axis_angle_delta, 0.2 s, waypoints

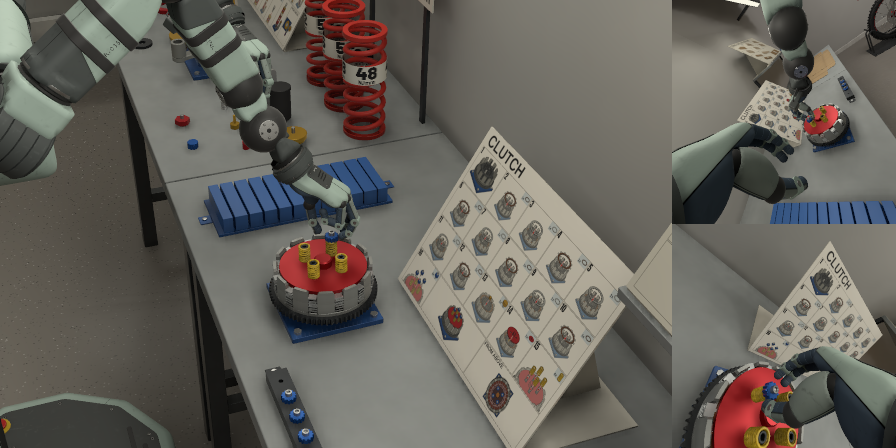R 515 -216 130, -1 -1 -100, 86 -50 0, 27, tips 12 20 104, 20 59 105, 5 60 105, -8 34 55. L 458 31 253, -5 -26 -96, -51 84 -20, 29, tips 13 -18 105, 20 -60 105, 5 -60 106, -8 -34 55. Base. Camera 95 -1469 1054, 27 78 -57, 94 -33 -1

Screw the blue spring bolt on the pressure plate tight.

right position: 0.2 -0.1 0.0; rotation: 0.02 0.01 1.00 24.5; gripper: 2.6; thumb: 0.0 0.0 0.0; index: 0.0 0.0 0.0; middle: 0.0 0.0 0.0; ring: 0.0 0.0 0.0
left position: 0.1 -0.1 0.0; rotation: 0.61 -0.43 0.67 0.6; gripper: 2.9; thumb: 0.0 0.0 0.0; index: 0.0 0.0 0.0; middle: 0.0 0.0 0.0; ring: 0.0 0.0 -0.1
base: 0.0 0.0 0.0
